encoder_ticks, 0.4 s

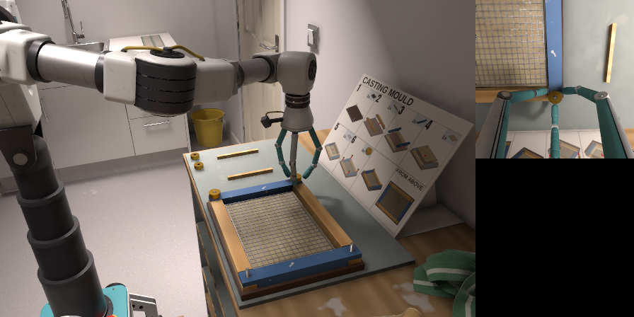R joints 79 33 -91 77 82 -81 -14, 679 -211 919, 0 0 -100, 52 85 0, 36, tips 0 -25 199, 21 12 199, -21 13 199. Torso joints 447. Base. Camera 315 -1049 1459, 21 86 -47, 96 -27 -6
2951,2421,1013,2919,2986,1124,1889,36,0,-25,199,21,12,199,-21,13,199,447,0,0,2048

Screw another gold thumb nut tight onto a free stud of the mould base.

2958,2419,1002,2916,2995,1129,1373,28,0,-20,199,17,10,199,-19,11,199,448,0,0,2048
